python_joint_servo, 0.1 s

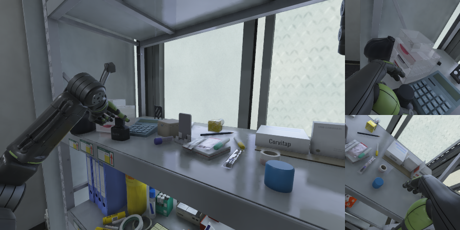R joints 165 -1 -92 42 -61 115 -131, 296 12 1551, 0 0 -100, 100 0 0, 96, tips 15 -12 123, 21 106 124, 4 106 125, -13 107 122, -28 104 102. L joints 142 80 -90 98 50 -102 107, 420 579 1403, 80 8 -59, 9 -100 -1, 72, tips 15 -3 125, 23 -90 125, 6 -90 125, -10 -41 60, -22 -40 54. Torso joints 466. Camera 94 61 1496, 78 61 -14, 62 -79 0
right.servo_j([2.877, -0.019, -1.612, 0.732, -1.057, 2.010, -2.285])
right.gripper.move(0.096)
right.move_thumb(0.015, -0.012, 0.123)
right.move_index(0.021, 0.106, 0.124)
right.move_middle(0.004, 0.106, 0.125)
right.move_ring(-0.013, 0.107, 0.122)
right.move_little(-0.028, 0.104, 0.102)
left.servo_j([2.478, 1.391, -1.575, 1.709, 0.874, -1.781, 1.875])
left.gripper.move(0.072)
left.move_thumb(0.015, -0.003, 0.125)
left.move_index(0.023, -0.090, 0.125)
left.move_middle(0.006, -0.090, 0.125)
left.move_ring(-0.010, -0.041, 0.060)
left.move_little(-0.022, -0.040, 0.054)
torso.move(0.466)

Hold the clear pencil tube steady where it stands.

right.servo_j([2.877, -0.019, -1.612, 0.733, -1.057, 2.010, -2.284])
left.servo_j([2.493, 1.336, -1.550, 1.646, 0.873, -1.806, 1.843])
left.gripper.move(0.076)
left.move_thumb(0.015, -0.001, 0.125)
left.move_index(0.023, -0.092, 0.125)
left.move_middle(0.006, -0.093, 0.125)
left.move_ring(-0.010, -0.041, 0.064)
left.move_little(-0.021, -0.039, 0.057)
